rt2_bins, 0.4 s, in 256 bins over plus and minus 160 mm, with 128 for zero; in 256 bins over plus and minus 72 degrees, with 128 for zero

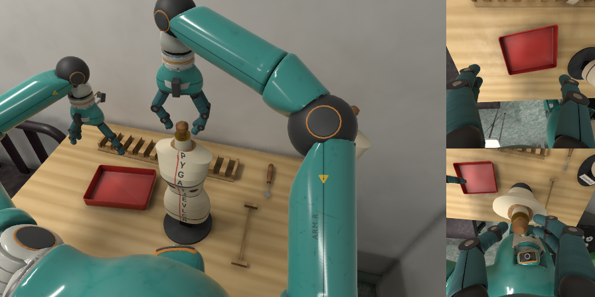R 385 100 400, 0 0 -100, 25 -97 0, 41, tips 0 -30 146, 12 29 147, -12 29 147. L 419 389 210, 0 0 -100, 0 -100 0, 126, tips 0 75 145, 12 -74 147, -12 -74 147. Base. Camera -83 -126 834, 69 19 -70, 31 -95 5

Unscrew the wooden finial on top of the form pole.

0 128 128 128 128 128 128 196 128 134 128 128 124 128 128 124 128 128 128 128 128 128 128 0 128 128 128 128 128 128 128 128 128 128 128 128
